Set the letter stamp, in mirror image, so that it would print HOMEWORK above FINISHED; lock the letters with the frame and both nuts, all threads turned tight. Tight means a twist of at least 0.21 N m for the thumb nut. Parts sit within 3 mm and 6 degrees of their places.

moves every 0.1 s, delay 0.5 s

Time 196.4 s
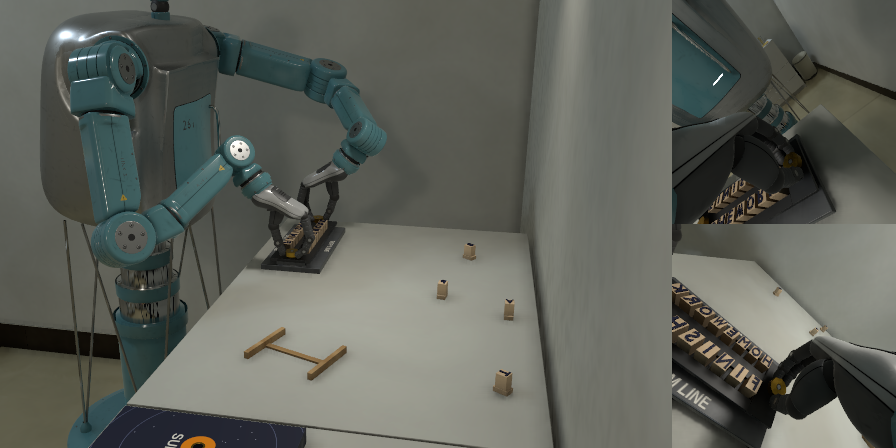C519 R478631594503600500596497474018t511529624i524562625m507563625e407609549 L489630648497600500599503490018t519471624i523436626m506439624e493560703

R500500500499513500500 L500501501501514500500t500481494m500503499
R501500500499516500500 L500501501501517500500t500482494i498512496
R501500500500515500500 L500501502500516500500
R500500500500512500500 L500501502500513500500m501502500
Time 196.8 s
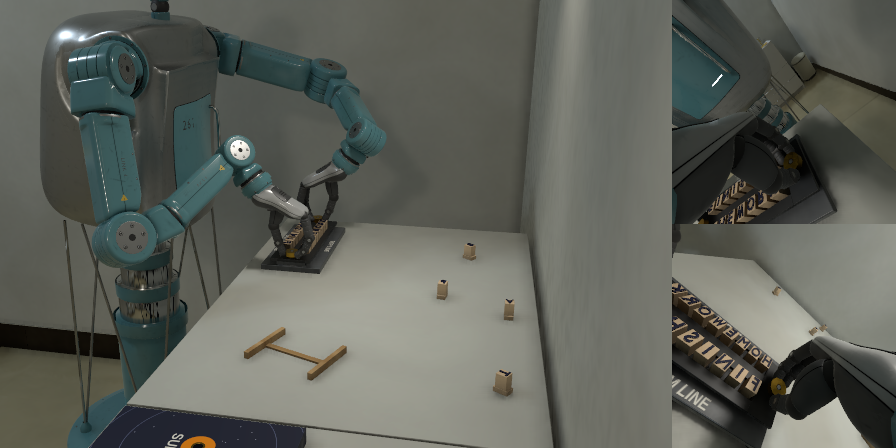C519 R478631594503600499596497473019t512529624i524563625m506562625e407609549 L489630648496600500599503489017t514470624i524436626m506439624e493560703

R500500500500507500500t510523493 L501501502500508500500
hold
R501500500
R501500500 Lt496482494i498514495m500501499
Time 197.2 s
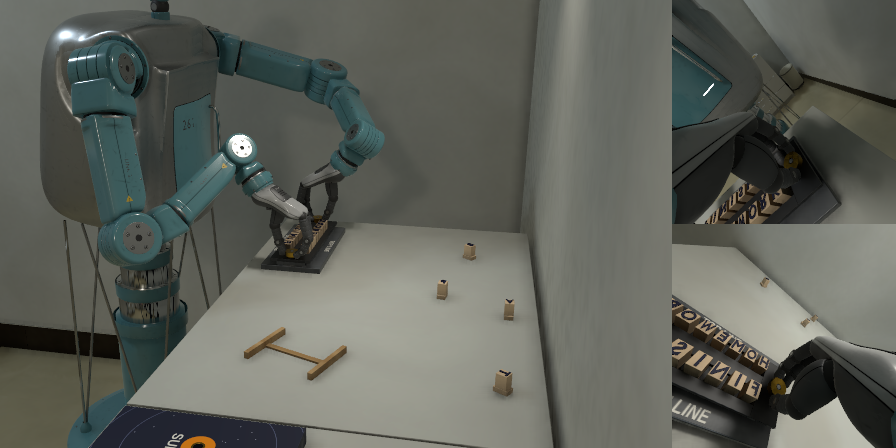C519 R478631594503600498590497457019t512529624i523563624m506562625e409611554 L489630648496600501596504473017t516470624i524435626m506440624e493560699

Re503499497
Re512493486
Rt511522492m500490495e522487475
Re528482472 Lt497480493i498515495m500503499
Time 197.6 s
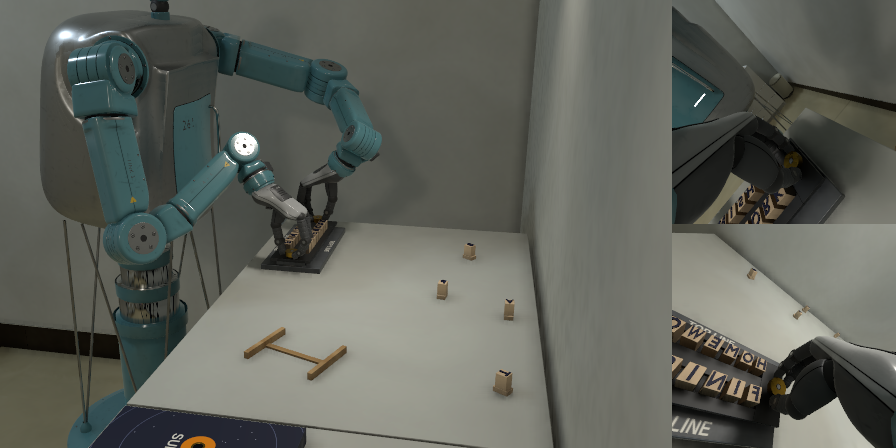C519 R478631593502600498585497448018t512529624i524563624m505561625e409612558 L489630648496600500593504463017t517470624i524435626m506440624e493560697

Re529480474 Lt497479492
Re529478476 Li498516495
Rt510525491i498489497m500489495e529476479 Lt496479492
Re529474482
Re529473485
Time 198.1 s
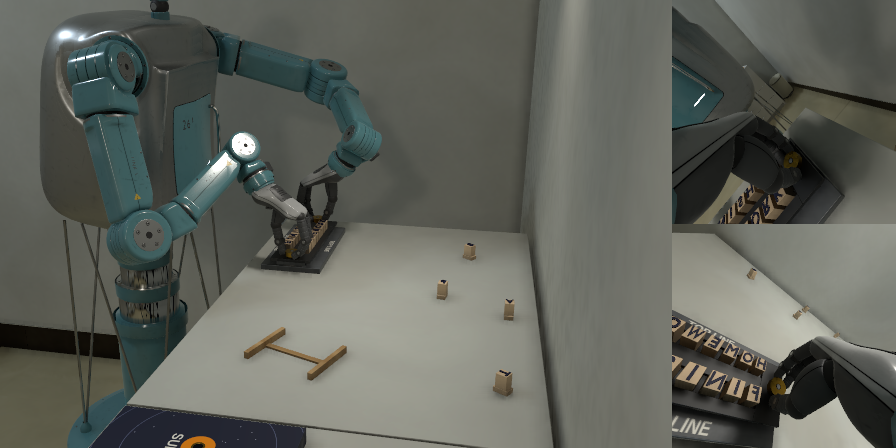C519 R478631593503600498585497448018t512529624i524563624m505561625e414609552 L489630648496600501593503463017t517470624i523435625m506440624e493560697

R501500501e529472487
Re528471490
R501500500e520478494
Re509490498
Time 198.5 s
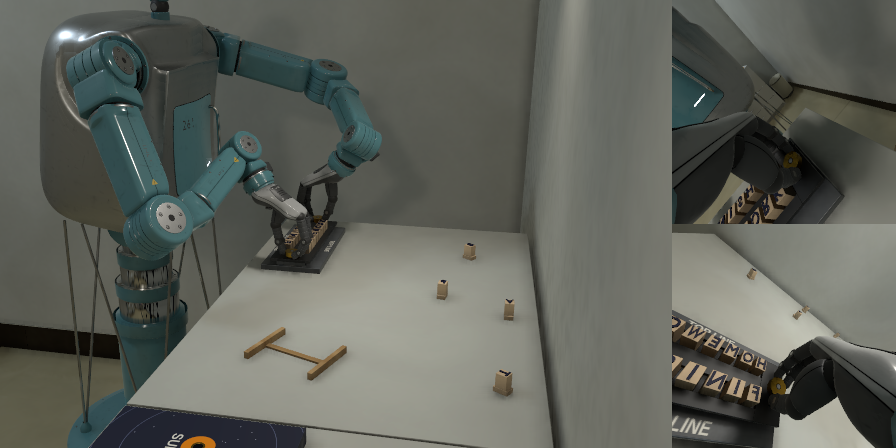C519 R478631593503600498585497448019t513529624i524563624m505561625e426600542 L489630648496600501593504463017t516469624i523435625m506440624e493560697

Rt510524492
hold
hold
Rt503512497i499495499m500495498 Lt498489497i500509498m500502500
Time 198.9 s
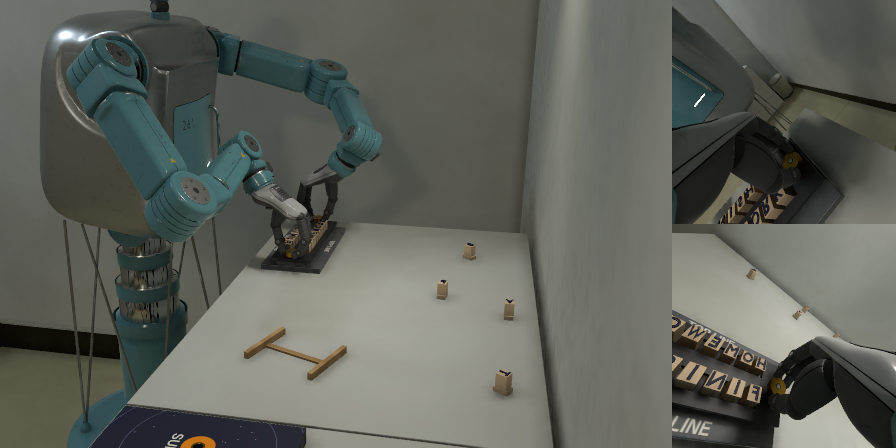C519 R478631593503600498585496448019t513529624i524563625m505561625e438588537 L489630648496600501593504463017t516469624i523434626m506440624e493560697

R501499500t496500500i500501500m500499500 L500500502t501500500i500501500m500501500
Rt496499500m500501500 Lt500501500i500499500m500499500
Rt497499500i500502500m500501500 Lt500501500i499498500m500498500
R500499500t498499499i500503500m500502499 L501499501t499501500i500498500m500497500
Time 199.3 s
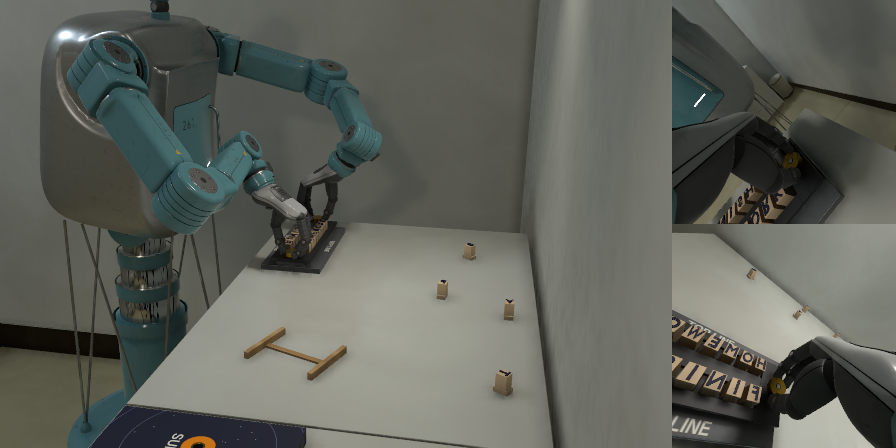C519 R478630593503600498585497448018t516529624i524563625m505561625e440586536 L489631648496600501593504463017t516469624i523435626m506440624e493560697

R499497500t498498499i500503500m500503499 L501497500t499502500i500497500m500497500
R499491500t499492499i500509500m500511500 L500491500t499509500i500492500m500489501
R500483498t500490500i500510501m501513501 L500483502t499511500i500491500m501484500
R498473490t501493501m501510501e507483490 L502473511t499509500i501494500m501488501e503482513
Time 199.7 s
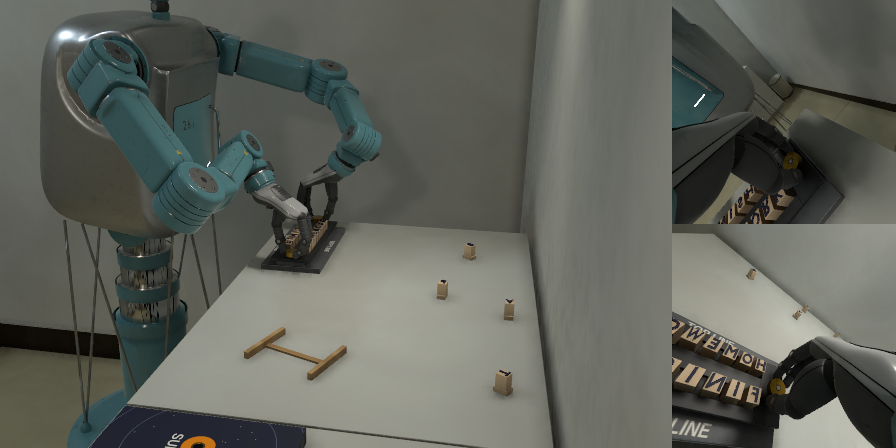C519 R478630593503600498585497448022t515526625i524564625m505563625e440586536 L489630648496600501593504462020t517472624i523433626m506439624e493560697

R496467482e510466480 L504466518m500495500e503477520
R496470483i500502500e510463481 L504469517
R497478488e508472487 L502478512m500501500
R498488494e504485494 L501489506
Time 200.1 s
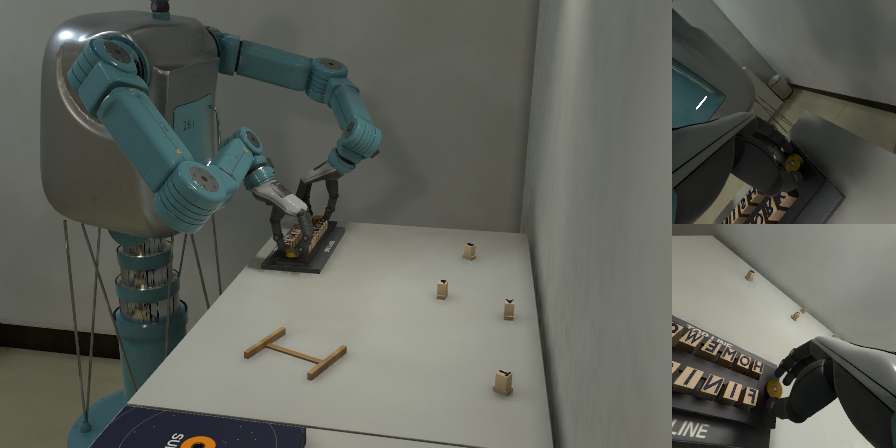C519 R478628593503600498585497448033t514522624i524570625m505570625e441585536 L489628648497600501592503462032t516476624i523428626m506431625e494559698

L501496502
hold
hold
hold
